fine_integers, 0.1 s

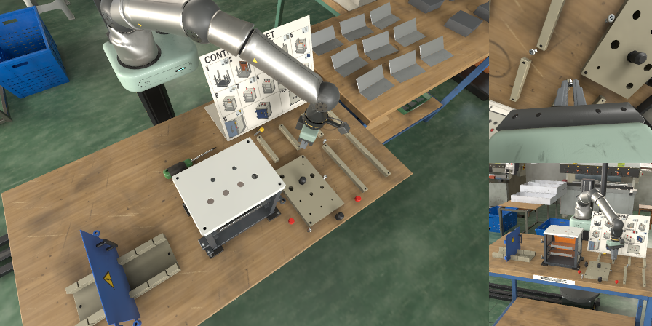R 658 342 51, 0 0 -100, 57 -82 0, 10. Base. Camera 935 -81 750, -40 26 -88, 52 86 2
65798,34245,5115,-29978,-9347,-10,952,0,0,0

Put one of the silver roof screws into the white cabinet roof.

65723,31663,9252,-28241,-13734,-17,0,0,1,0
